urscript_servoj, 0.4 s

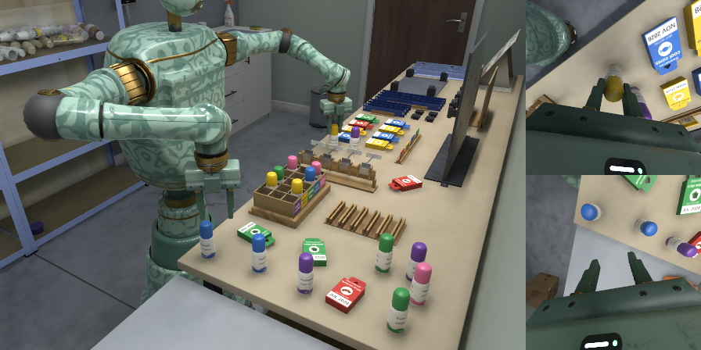R joints 121 72 -119 114 -115 98 -111, 410 -369 187, 0 1 -100, 86 51 0, 51. L joints 91 76 -103 102 109 -87 3, 418 441 83, 0 1 -100, 76 65 1, 31. Torso joints 355. Base. Camera 858 -1004 697, -41 78 -48, 89 45 -2
servoj([2.1148, 1.2616, -2.0843, 1.9955, -2.0048, 1.7139, -1.9421]) # right
rq_move(138) # right
servoj([1.5813, 1.3297, -1.7899, 1.7865, 1.9082, -1.5110, 0.0552]) # left
rq_move(184) # left
set_torso([0.355])
set_base([0.000, 0.000, 0.0000])

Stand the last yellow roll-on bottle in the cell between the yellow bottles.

servoj([1.6720, 1.3653, -1.7375, 1.8296, 2.0252, -1.6844, 0.1196]) # left
rq_move(196) # left
set_base([0.000, 0.000, 0.0002])
